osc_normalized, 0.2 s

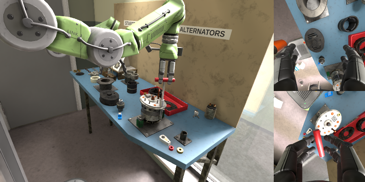R 526 -161 264, 0 0 -100, 67 74 0, 25, tips 19 -20 147, 18 20 146, -18 20 147, -18 -20 147. L 480 226 194, 0 0 -100, 94 -34 0, 126, tips 18 73 147, 18 -74 147, -18 -74 147, -18 74 147. Base. Camera 64 -592 500, 54 73 -43, 82 -58 4

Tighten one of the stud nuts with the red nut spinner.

[-0.018, 0.008, -0.002, -0.001, -0.006, 0.168, 0.61, 0.000, 0.000, 0.000, 0.000, 0.000, 0.000, 0.000, 0.000, 0.000, 0.000, 0.000, 0.000, 0.000, 0.000, 0.000, 0.000, 0.000, 0.000, -1.00, 0.000, 0.000, 0.000, 0.000, 0.000, 0.000, 0.000, 0.000, 0.000, 0.000, 0.000, 0.000, 0.000, 0.000, 0.000]
